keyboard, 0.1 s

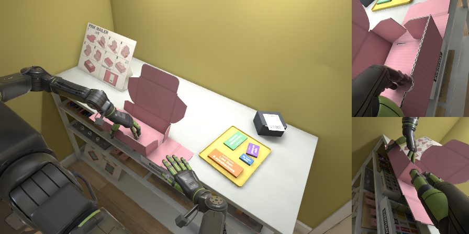R 48 729 423, -25 88 41, -46 -48 75, 30, tips 56 104 74, 27 143 97, 4 153 102, -18 145 98, -40 123 85. L -187 724 654, -7 100 -2, -99 -8 -15, 96, tips 16 8 123, 21 -104 125, 4 -108 125, -13 -107 122, -28 -104 102. Base. Camera 1565, 4 67 74, 100 -7 0

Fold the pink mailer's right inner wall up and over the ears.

R> d2 f5 s1 i3 e2 j1 x1
